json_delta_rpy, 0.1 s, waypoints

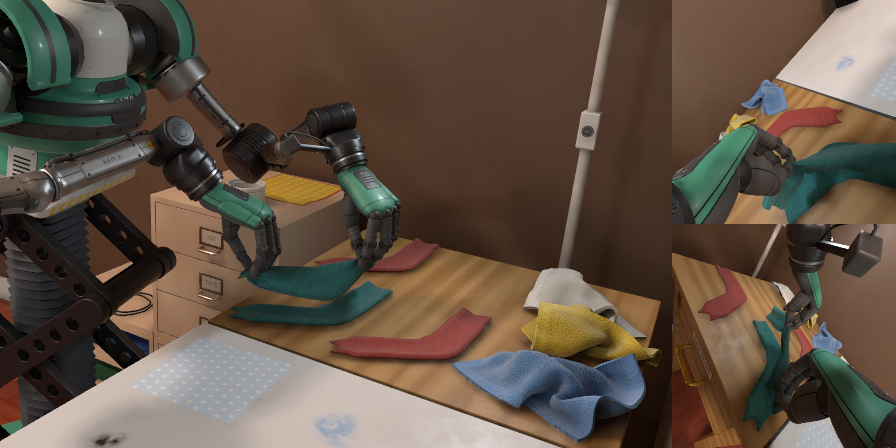R 405 -109 260, 8 2 -100, 95 29 9, 0, tips 15 44 122, 21 56 125, 4 55 124, -12 53 122, -27 55 109. L 555 -17 266, 0 0 -100, -85 53 0, 0, tips 19 -49 121, 27 -58 126, 4 -52 124, -13 -50 122, -27 -52 109. Base. Camera 748 -1023 670, -22 92 -33, 97 25 7

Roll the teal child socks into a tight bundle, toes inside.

{"right": {"position": {"x": 7.4, "y": -8.4, "z": 0.0}, "rotation": {"roll": 0.3, "pitch": 0.2, "yaw": 0.5}, "thumb": {"thumb_x": 2.0, "thumb_y": 10.1, "thumb_z": -4.1}, "index": {"index_x": -0.7, "index_y": -7.7, "index_z": -2.9}, "middle": {"middle_x": 0.1, "middle_y": -2.0, "middle_z": -0.9}, "ring": {"ring_x": 0.0, "ring_y": -0.1, "ring_z": 0.0}, "little": {"little_x": 0.1, "little_y": 0.0, "little_z": 0.0}}, "left": {"position": {"x": 7.4, "y": -8.4, "z": 0.0}, "grip": 0.01, "thumb": {"thumb_x": 1.7, "thumb_y": -25.8, "thumb_z": -16.5}, "index": {"index_x": -7.2, "index_y": 22.4, "index_z": -10.7}, "middle": {"middle_x": 0.5, "middle_y": 7.3, "middle_z": -3.6}, "little": {"little_x": -0.1, "little_y": 0.1, "little_z": 0.0}}, "base": {"forward": 0.8, "left": -0.2, "turn_left": 0.0}}
